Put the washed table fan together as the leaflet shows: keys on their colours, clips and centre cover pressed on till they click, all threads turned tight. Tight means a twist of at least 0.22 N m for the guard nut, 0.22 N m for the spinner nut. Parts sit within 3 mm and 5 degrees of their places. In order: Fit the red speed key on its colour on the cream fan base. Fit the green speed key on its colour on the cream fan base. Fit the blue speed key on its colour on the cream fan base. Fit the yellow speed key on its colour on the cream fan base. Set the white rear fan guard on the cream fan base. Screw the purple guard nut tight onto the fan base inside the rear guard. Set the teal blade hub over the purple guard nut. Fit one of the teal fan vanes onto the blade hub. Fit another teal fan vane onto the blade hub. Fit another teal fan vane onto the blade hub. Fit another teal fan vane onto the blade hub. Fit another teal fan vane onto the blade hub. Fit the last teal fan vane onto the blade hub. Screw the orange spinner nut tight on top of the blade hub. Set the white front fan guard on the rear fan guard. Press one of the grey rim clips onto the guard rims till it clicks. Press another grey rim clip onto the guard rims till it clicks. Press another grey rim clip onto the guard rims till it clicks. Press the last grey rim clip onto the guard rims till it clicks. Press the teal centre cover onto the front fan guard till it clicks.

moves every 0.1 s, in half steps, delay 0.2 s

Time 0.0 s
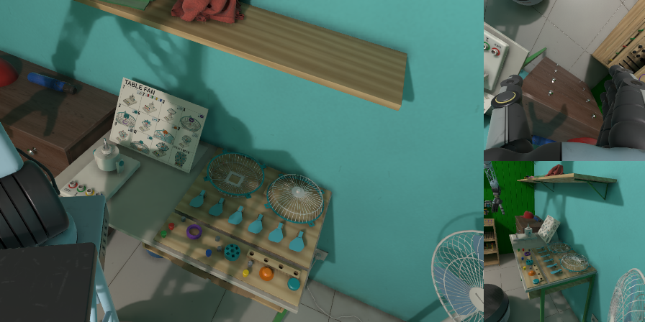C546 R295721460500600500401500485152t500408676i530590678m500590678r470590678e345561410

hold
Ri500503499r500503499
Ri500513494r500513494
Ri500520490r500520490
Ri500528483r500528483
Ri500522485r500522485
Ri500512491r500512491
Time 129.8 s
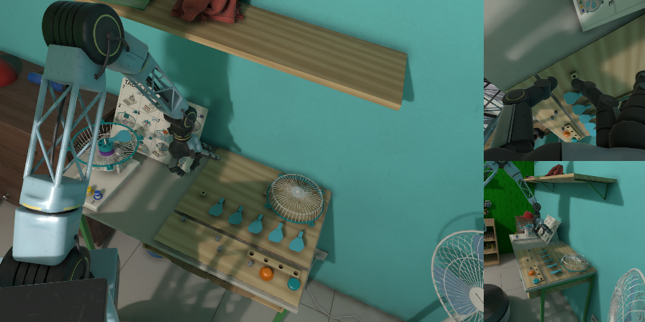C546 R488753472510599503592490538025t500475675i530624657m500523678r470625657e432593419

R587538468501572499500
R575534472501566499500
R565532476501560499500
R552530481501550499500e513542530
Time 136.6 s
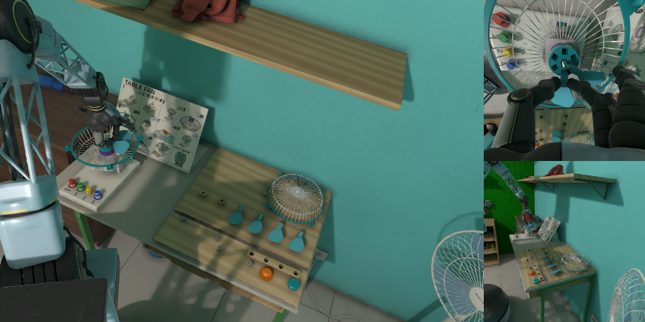C546 R405740496510599511537486592008t500482675i530595676m500514677r470596676e392587409

R501506501500498500500
R501512501500496500500
R501514501500496500500
R500510500500496500500t500511496i500499500m500483493r500499500
R501506499t500504499i500499500m500494498
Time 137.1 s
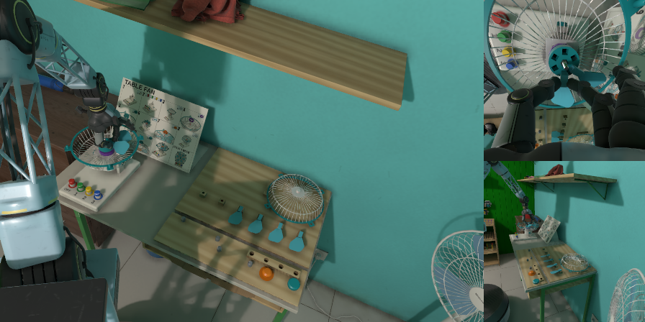C546 R405742496510599511535486593008t500482675i530595676m500514677r470596676e392588410

Rt500499500i500501500m500501500r500501500
Ri500501500r500501500
Rt500499500
Rm500500499
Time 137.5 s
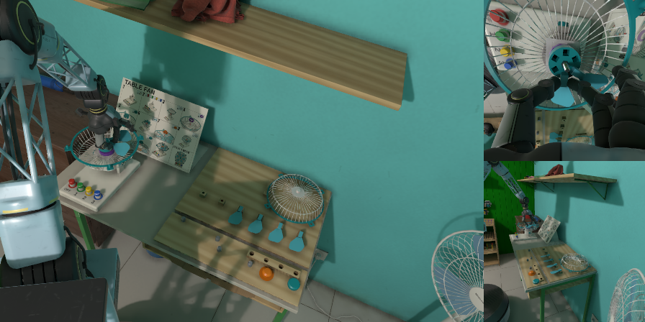C546 R405743496510599511534486593012t500481676i530596676m500516678r470596676e392588411

Rt500498499m500501499
Rm500502499
Rt500498500
Rt500499500i500505497m500502500r500505497
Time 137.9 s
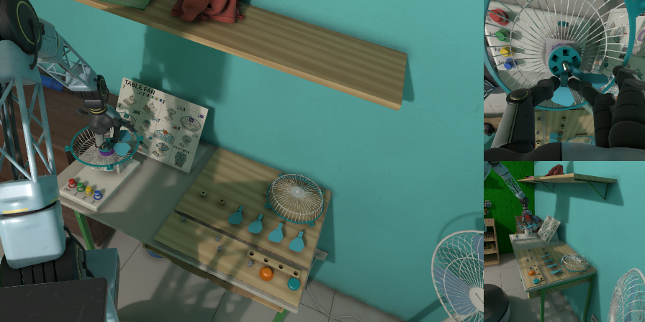C546 R405743496510599511534486593013t500480675i530596676m500516677r470596676e392588411

R500496500t500497501i500516491m500504501r500516491
R500476500t500496500i500519489m500505501r500520487
R507454498t500496501i500519488m500505501r500518489
R532444490500508500500i500514490r500514489
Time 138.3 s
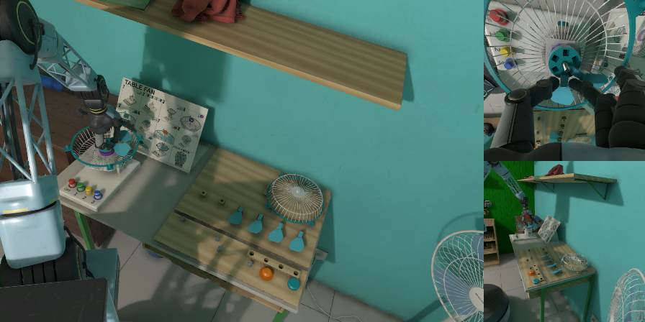C546 R405742496510599511534486593018t500478675i530605671m500519677r470605671e392588410

R563452478499516501500i500510492r500509493
R594468469499524501500r500506495
R617482463499528501500i500503497
R627498459499534501500
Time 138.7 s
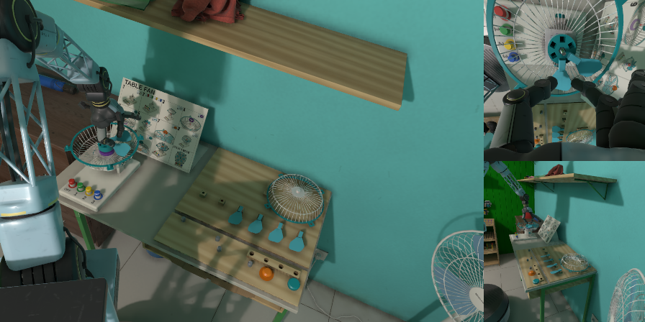C546 R416732492510599510543486589025t500475676i530623659m500523678r470623658e398582404

R631512457499536501500
R631522457500540500500
R628530457500542500500
R628534457501546501500
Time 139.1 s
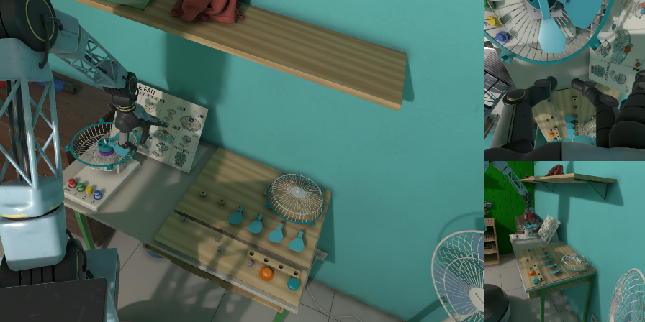C546 R439732485511599507561488579025t500475676i530624657m500523678r470624657e407581404

R627538459501548501500
R628540457500548500500
R624542459500548500500
R625544460501550501500
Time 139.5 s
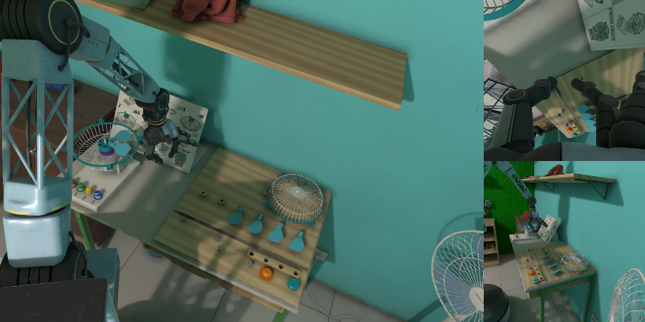C546 R468740475512599504585488551025t500475676i530624657m500523678r470624657e417584410

R627544459501550501500e557538542
R627544459501548501500
R622546460501548499500
R618544462501546499500
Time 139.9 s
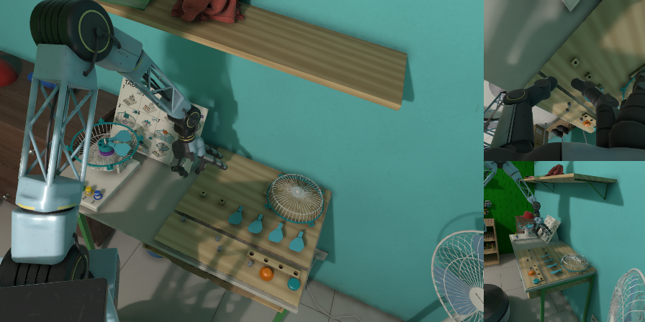C546 R493749467511599500598489519025t500475676i530624657m500523678r470624657e429592418

R611540463501544499500
R603536466503542500500
R592534469503540500500
R580530475503536500500
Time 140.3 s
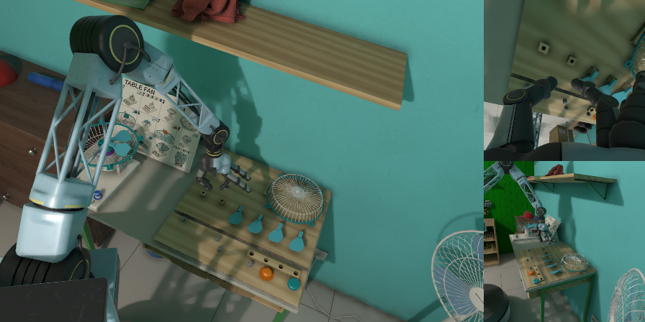C546 R516758459510599497599489487025t500475676i530624657m500523678r470624657e443601424

R568528476501532499500
R556526479501528499500
R545526485501524499500
R530526490500516500500
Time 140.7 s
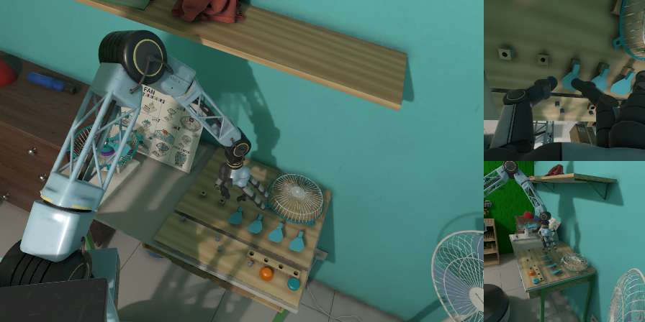C546 R529763455509599496594490466025t500475676i530624657m500523678r470624657e452609428

R518522496
R507514498
hold
hold
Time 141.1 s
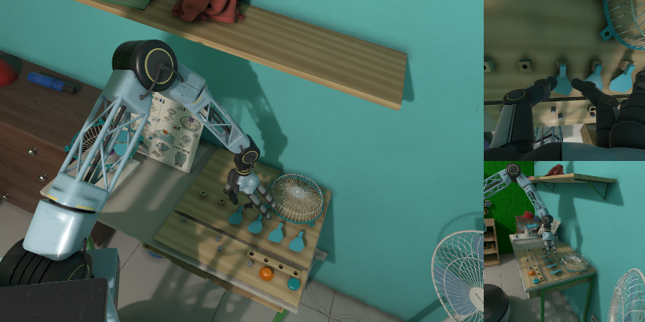C546 R535768453509599495590490458025t500475676i530624657m500523678r470624657e456614430

hold
hold
R499512499501500499500
R499524499
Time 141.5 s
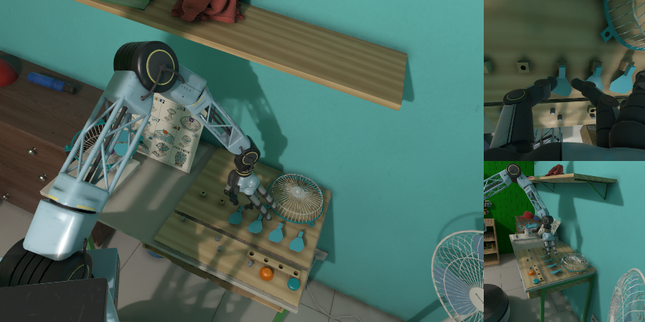C546 R535768453509599495590490458025t500475676i530624657m500523678r470624657e456614430

R500534500
R500532500
R500528500
R500520500t500502500m500499500
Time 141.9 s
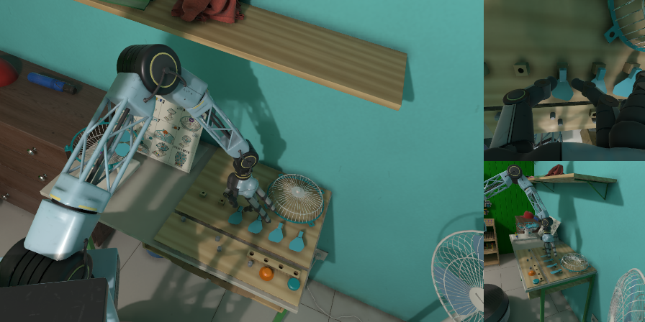C546 R535775453509599496590490458025t500475676i530624657m500523678r470624657e458617431

R500512500t500506500m500496500
hold
R500502500t500506500m500496500
R500502500t500506500m500496500
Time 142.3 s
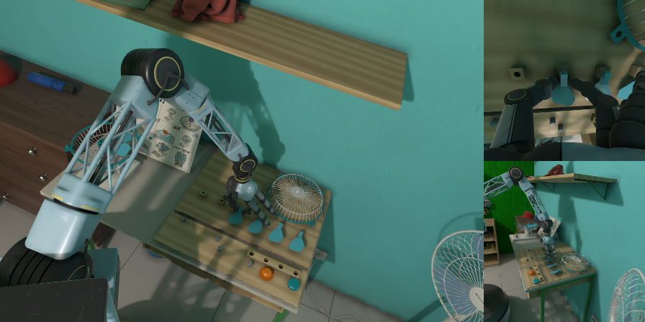C546 R535777453510599496590490458019t500478676i530624657m500521678r470624657e459619432

Rt500505500m500496500
Rt500506500m500496500
Rt500502499m500499500
R501502499t500507497i500497502m500491496r500497502
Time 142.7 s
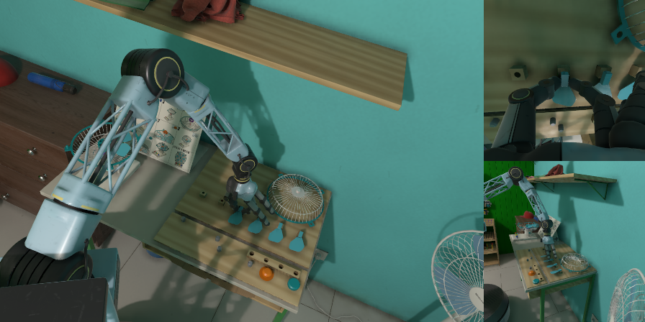C546 R535777453509599496590490458012t500482677i530624657m500517678r470624657e459619432

Rt500513494i500493506m500482492r500493506
R501490499t500517492i500492506m500476489r500492506
R501468499i500492506r500492506
R486448503500498500500t500514494i500492506m500481492r500492506
R463436509500496500500t500515494i500492505m500479491r500492505
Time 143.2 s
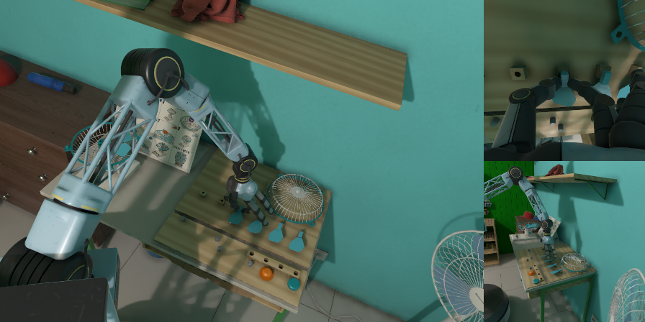C546 R535774453509599496590490458008t500484675i530615664m500515677r470615664e459617431

R430436518500494500500t500516493i500492505m500478490r500492505
R400440528499492499500t500514494i500492505m500480491r500492505
R379446533497488500500t500516493i500492505m500478490r500492505
R370448536497486500500i500492504r500492505
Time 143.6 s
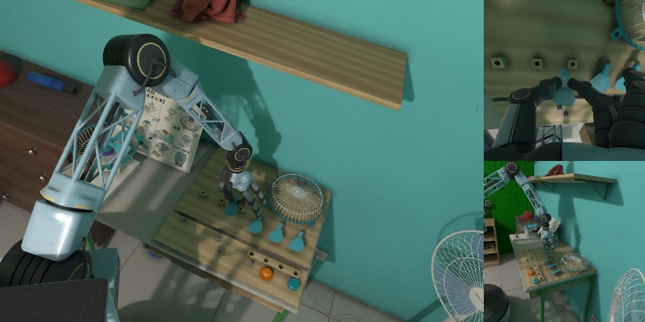C546 R519761457510599497592489462008t500484675i530606670m500515677r470606671e446606428

R370448536497486500500i500492504r500491504
R368448536497486500500i500493504r500493503
R366450537497486500500
R368450536497484500500
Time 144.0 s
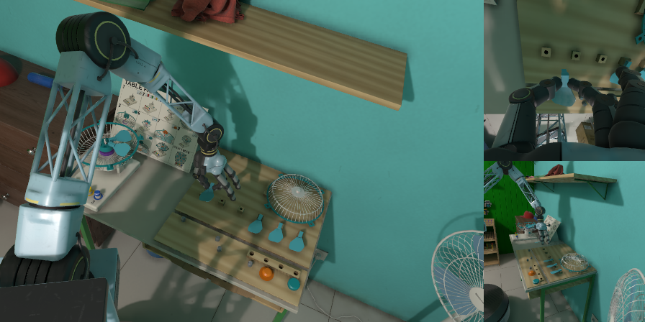C546 R496752463511599496595489470008t500484675i530598674m500515677r470596675e425597423

R368450536496484501500
R368450536496484501500
R368452539497482500500
R368456536497482500500
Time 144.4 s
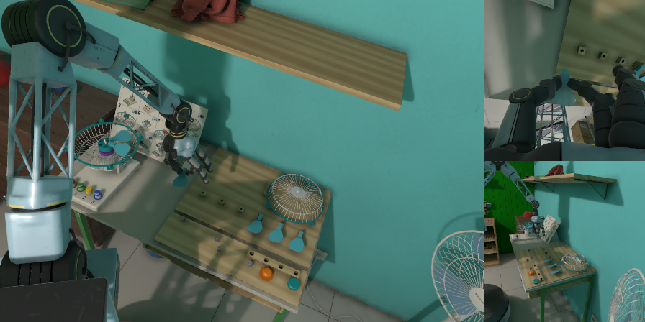C546 R466741471512599496598488483008t500484675i530595676m500515677r470595676e406590416

R366458537497482500500
R366460537497484500500t500514494i500499500m500480491r500499501
R366464537497484500500t500516493m500477490
R369470534500484500500
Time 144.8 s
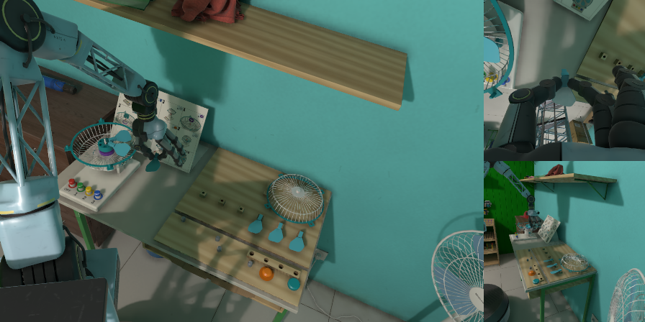C546 R439732479513599496599487495008t500484675i530594676m500515677r470595676e390586407

R377480534500484500500t500514494m500480491
R387488530497486500500t500513495m500482492r500499500
R400498528497486500500t500511496m500485494
R411504525499488501500t500509497m500487495e458516498
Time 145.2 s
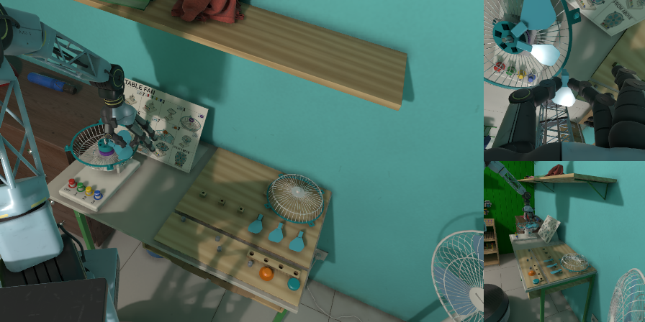C546 R418728485514599496599486504008t500484675i530594676m500515677r470594677e379586403

R425508519500490500500t500507498i500499500m500491497e463516501
R438510515500490500500t500507497e470516502
R455516512500492500500i500501500
R472518509i500501500m500490496
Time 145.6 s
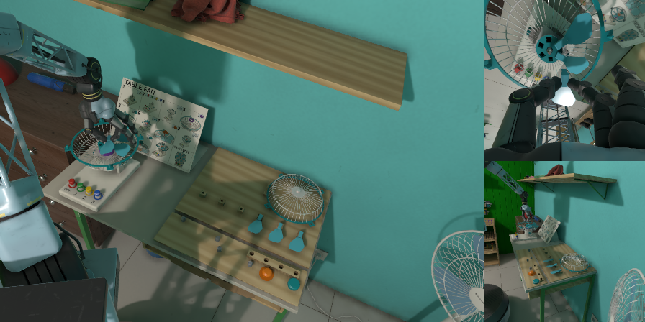C546 R400730489515599497598486513009t500483676i530593676m500516678r470594677e371590402

R485516504
hold
R500502500
hold
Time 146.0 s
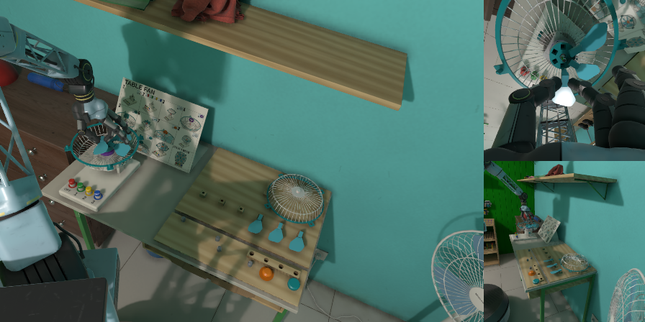C546 R397732490515599497598486514009t500483676i530594676m500516678r470594677e369592404

hold
R501512501499498501500
R501524501
R501530504
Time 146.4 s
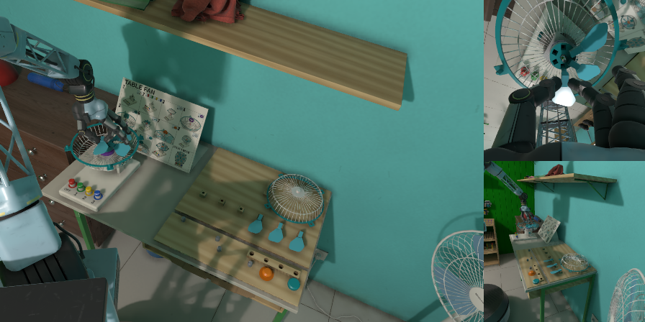C546 R397734490514599496598486515009t500483676i530594676m500516678r470594677e369592404

R501528501
R500520500
R500514500501498501500
hold
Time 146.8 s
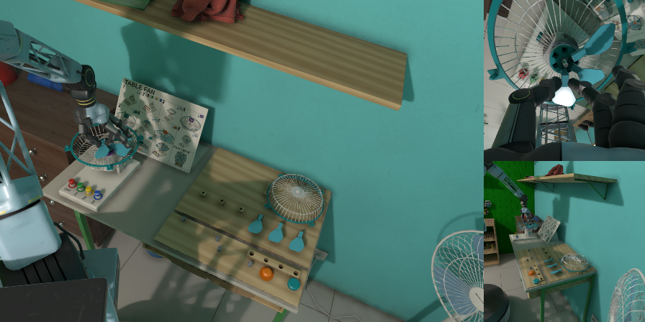C546 R398739491514599496598486515009t500483676i530594676m500516678r470594677e369595407

hold
hold
R500506500
R500512500
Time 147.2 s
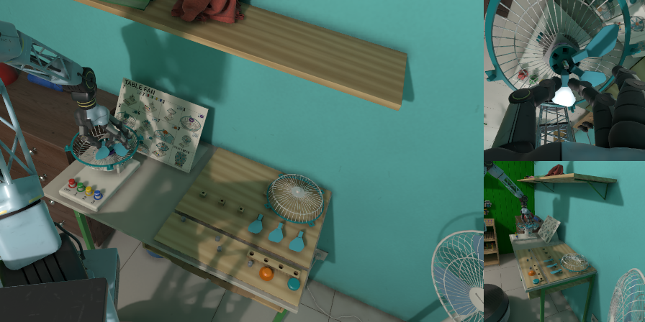C546 R398740491514599497598487516009t500483676i530594676m500516678r470594677e369595408

R500514500
R500512500t500505498m500492497
Rt500502499m500497499
Rt500499500m500501500
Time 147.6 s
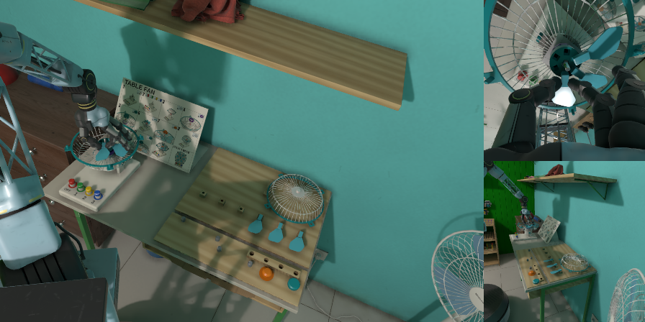C546 R397742491514599497598487516009t500483676i530594676m500516678r470594677e369596409

hold
Rt500499500m500501500
Rt500499500
Rt500497500m500502500
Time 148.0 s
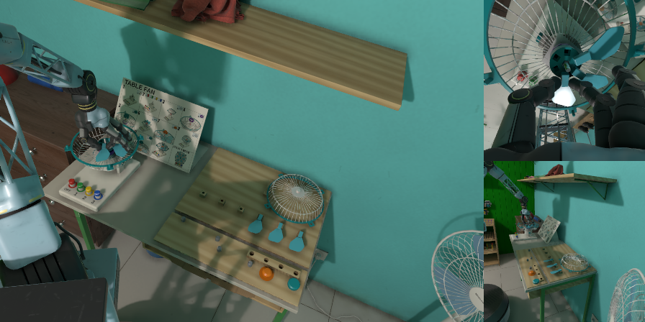C546 R397742491514599497598487516013t500482676i530594676m500518678r470594677e369596409

hold
Ri500502499r500502499
Rt500498500i500515492r500515492
R501496499t500498500i500520489r500520489
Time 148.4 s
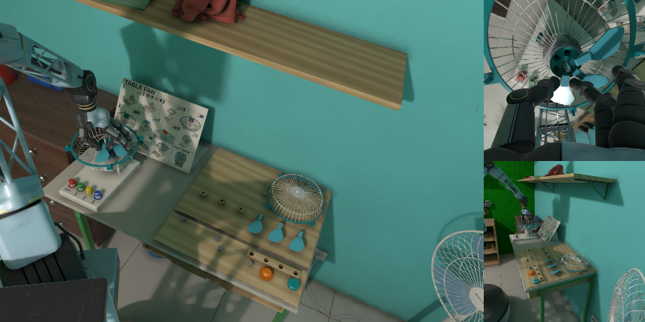C546 R397742491514599497598487516017t500479676i530595676m500520678r470594676e369596409

R503476500t500495500i500520488m500504500r500518490
R508454497500502500500i500515489r500514490
R539450488500504500500i500511491r500512491
R575462478500506500500r500509492
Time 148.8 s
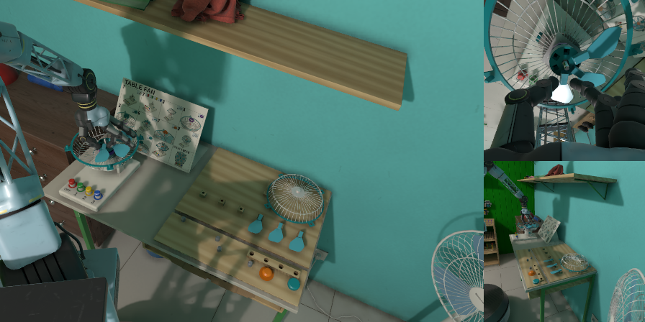C546 R398738491514599497598487515023t500476676i530617664m500522678r470615665e370594407

R611484469500508500500i500505496r500506495
R630498464500508500500
R638508458500510500500
R639508460500512500500
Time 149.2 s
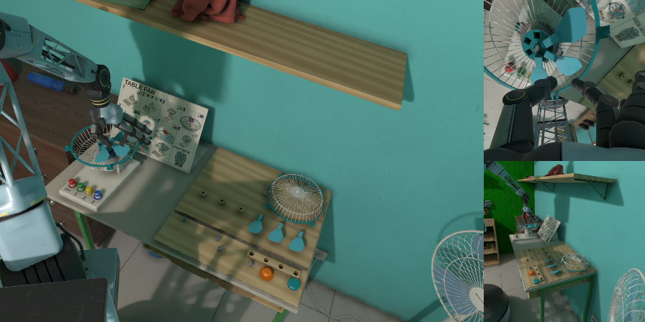C546 R421734484513599497599487510026t500474676i530625657m500524678r470624657e379588405

R641510458500514500500
R641512458501514501500
R641516458501514501500
R641520458500514500500
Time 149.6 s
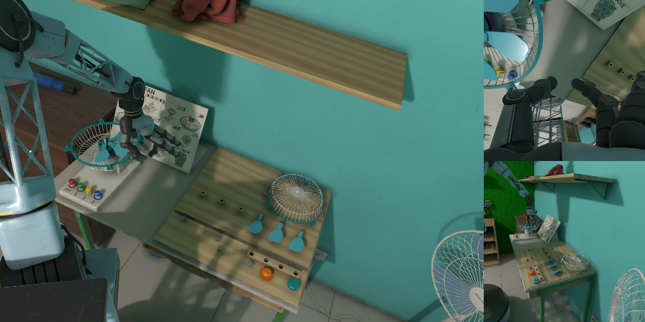C546 R446736477512599496599488502026t500474676i530625657m500524678r470625657e394586409

R639522460501514499500
R637526460501516499500
R638528458503516500500
R637532460503516500500
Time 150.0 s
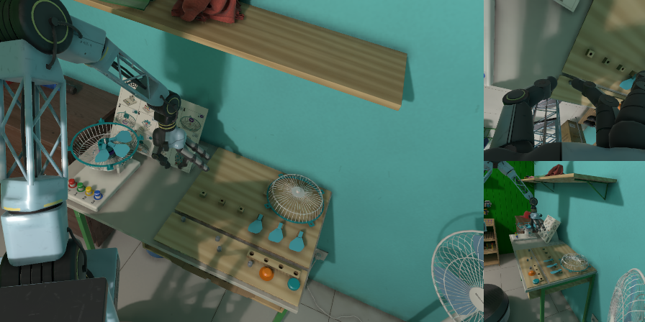C546 R474740468511599495599489491026t500474676i530625657m500524678r470625657e410588414

R637534460503516500500
R635538459500516500500
R634542460501516499500
R632544461501516499500
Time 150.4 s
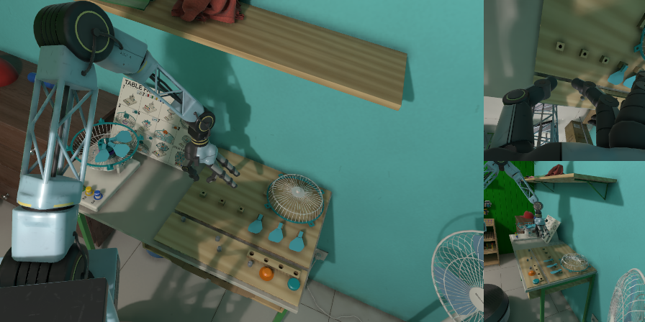C546 R501747460510599495597490480026t500474676i530625657m500524678r470625657e429594420

R630544461503516500500
R624544464503514500500
R613540467503512500500e582548513
R601536470501512499500e571546510
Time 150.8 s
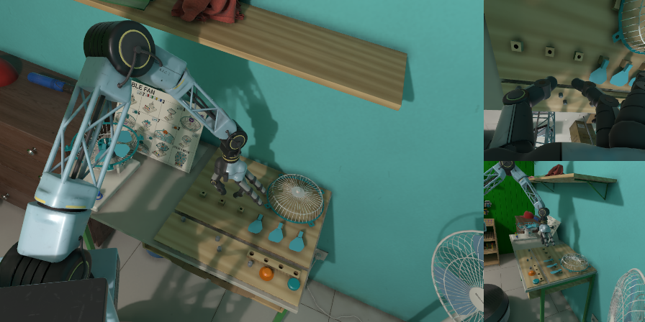C546 R528756453509600495595490470026t500474676i530625657m500524678r470625657e449603424

R587532473501512499500e565540505
R577530475503510497500e561536501
R563528481503510497500
R548528485501508499500
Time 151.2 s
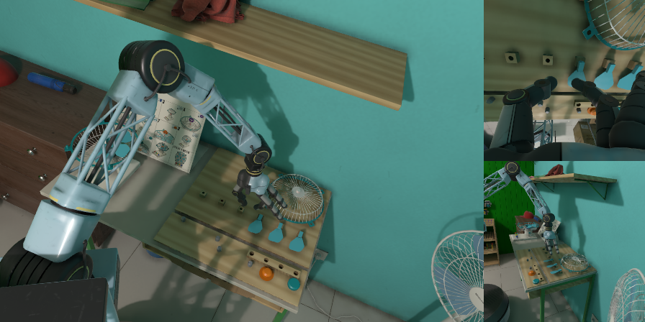C546 R548764446508600495592490461026t500474676i530625657m500524678r470624657e463612426

R532526492
R521524493
hold
R500504500
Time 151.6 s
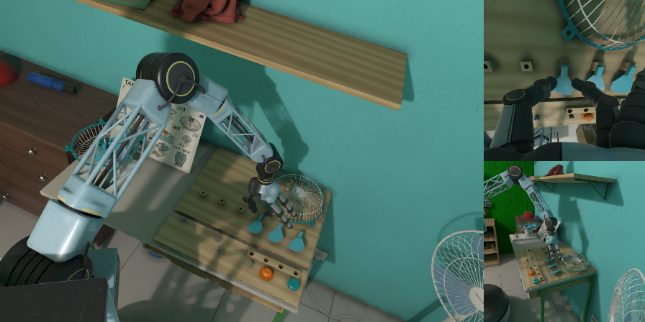C546 R554769445508600495591490459026t500474676i530625657m500524678r470624657e470618426

hold
hold
hold
R499518499500502500500
R500534497501502499500
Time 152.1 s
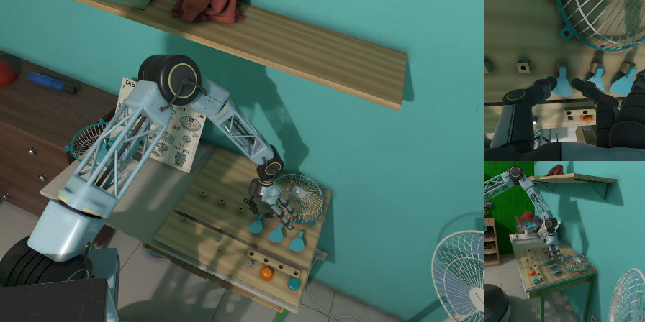C546 R555769445509600495591490459026t500474676i530625657m500524678r470624657e470618426

R500542497
R501532499t500502500m500498500
R500518500t500505500m500495500
R499510501t500505500
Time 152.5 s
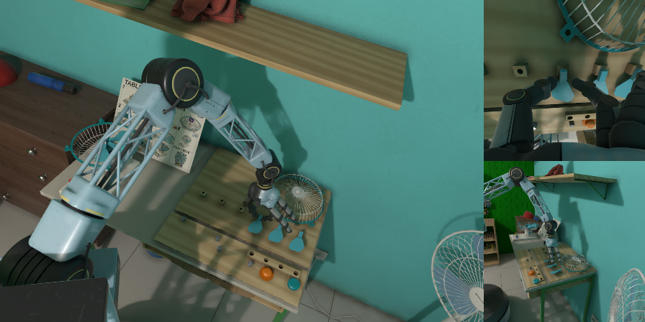C546 R555775444509599496590490458026t500474676i530625657m500524678r470625657e473622428

Rt500505500m500495500
R500502500t500505500m500495500
Rt500505500m500495500
Rt500501500m500495500
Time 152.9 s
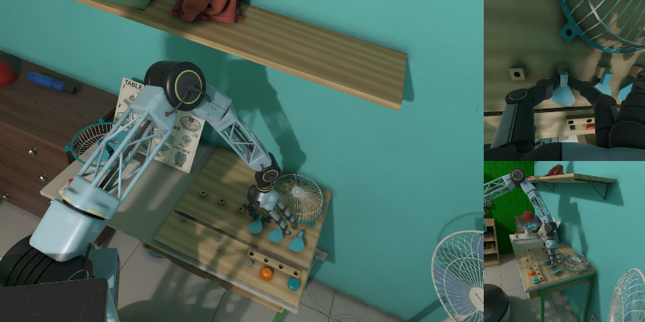C546 R554777444509599496590490458016t500479676i530625657m500518678r470625657e473623428

Rt500503499m500496499
Rt500506498i500497503m500493497r500496503
Rt500508498i500495504m500492497r500494505
R500490500i500495505r500493506
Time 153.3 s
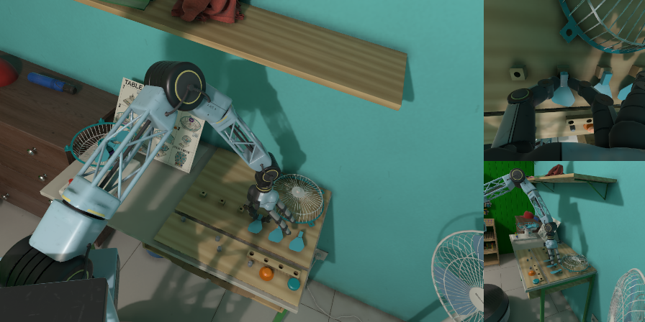C546 R555777445509599496590490458011t500480676i530625657m500515678r470624658e473623428

R500468500i500496504r500495504
R486448503t500507497i500494505m500491496r500493505
R462438510500502500500t500507497i500494505m500490496r500492506
R430440521499504501500t500508497i500494504m500488496r500492505
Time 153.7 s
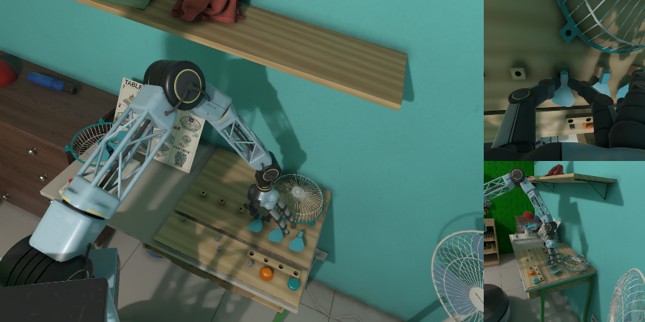C546 R555774445509599496590490458010t500482676i530620661m500515678r470617663e471619427

R400446531497506500500i500496503m500487495r500492505
R380452537497508500500t500509496i500497502m500486494r500492505
R369456540497508500500t500510496i500495503m500485494r500492504
R368458541499508501500i500498501m500484493r500493504
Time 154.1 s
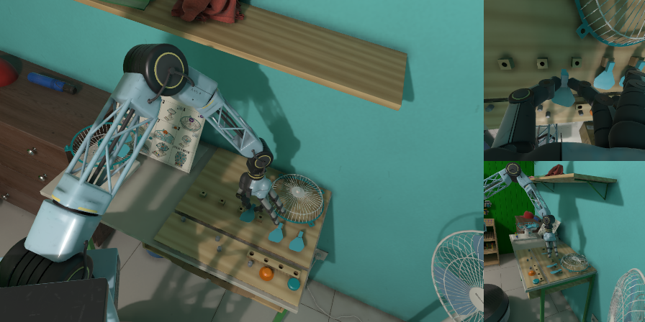C546 R539762449509599495589490455009t500482676i530612667m500515678r470607669e454609427

R366458540499508501500t500511496i500498501m500483493
R366458540497510500500t500512495i500497502m500482492r500499501
R366458540497510500500t500513495i500496502m500481492
R368458541496510501500m500480491
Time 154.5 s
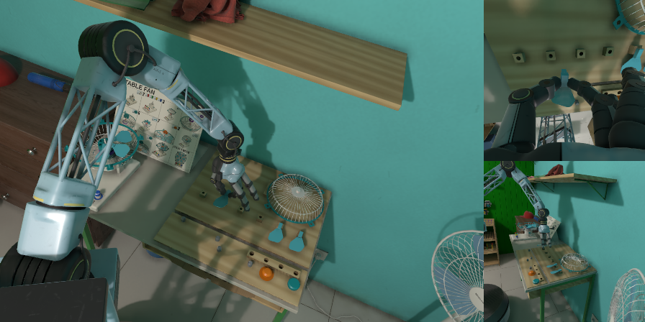C546 R512753457509599494586489450009t500483676i530608669m500515678r470600674e431600426

R369456540497512503500t500514494i500497501m500479490r500499500
R369458540499512501500t500515494i500496502m500478490r500498501
R368458541497512500500t500515493i500494503m500477489r500497501
R366460543496510501500t500516493i500493503m500476489r500497502
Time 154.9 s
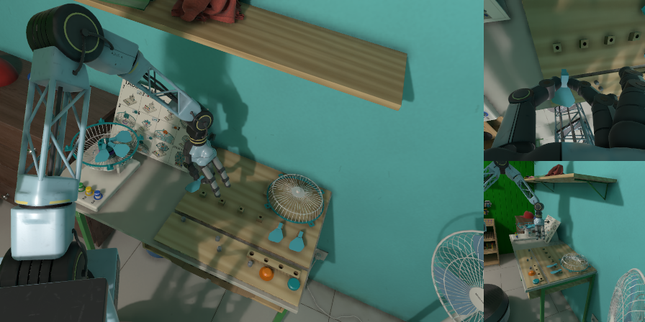C546 R482744466508599492581489442008t500483676i530603672m500514678r470599674e409595422

R366460543496512501500
R368462541499512501500i500496502r500497501
R366464540499512501500e418498470
R366468540499510501500
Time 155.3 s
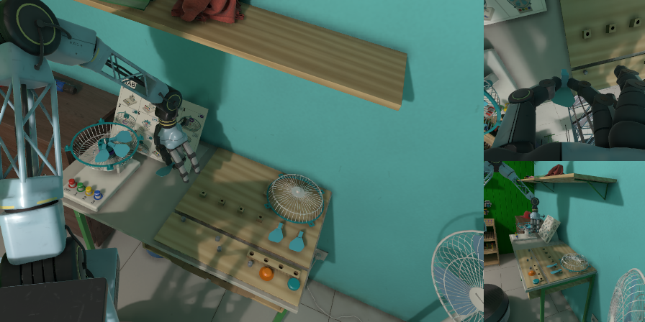C546 R455735475508599490576487436008t500483676i530596675m500514678r470596676e390593415

R365472541499510501500
R368476541499510501500
R372482540499510501500
R379490538499510501500
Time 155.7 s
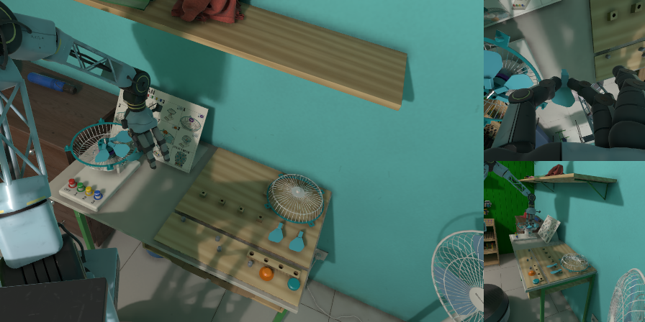C546 R428729483507599488571487430008t500483676i530595676m500514678r470595676e375594410

R389498534499510501500
R401502530499508501500
R414506525499508501500
R427508521499506501500
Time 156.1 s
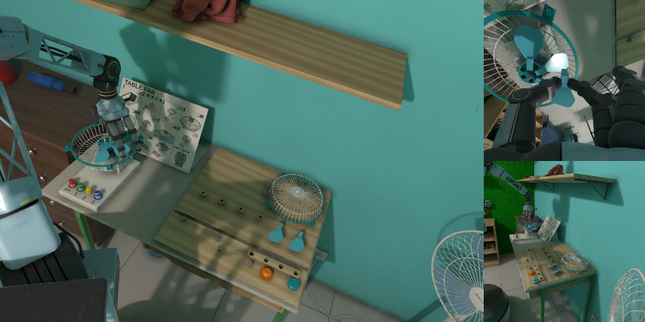C546 R405728490506599487566486426008t500483676i530595676m500514678r470595676e365598408

R439510519500506503500
R455514515500504503500t500513495i500499500m500479491r500500501
R472518509t500509497i500498501m500486495r500499501
R485516504t500507497m500489496
